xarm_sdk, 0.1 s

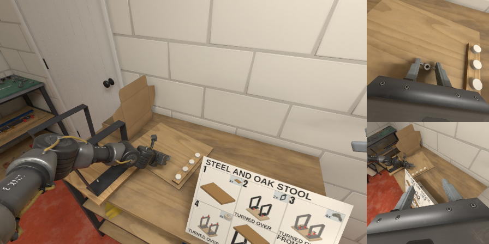R 483 -318 471, 58 58 -57, 71 -70 0, 70. L 734 224 36, 70 -22 -68, -30 -95 0, 38. Base. Camera 136 15 728, 78 14 -60, 18 -98 0
right.set_servo_cartesian([482.5, -318.1, 470.6, 179.8, -55.1, 45.4])
right.set_gripper_position(539)
left.set_servo_cartesian([733.8, 223.9, 35.7, 179.8, -47.0, -17.4])
left.set_gripper_position(290)
base.move(0.0, 0.0, 0.0)

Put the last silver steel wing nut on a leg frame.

right.set_servo_cartesian([482.0, -317.8, 470.9, 179.8, -55.1, 45.4])
left.set_servo_cartesian([732.8, 224.6, 75.5, 179.8, -47.0, -17.3])
left.set_gripper_position(213)
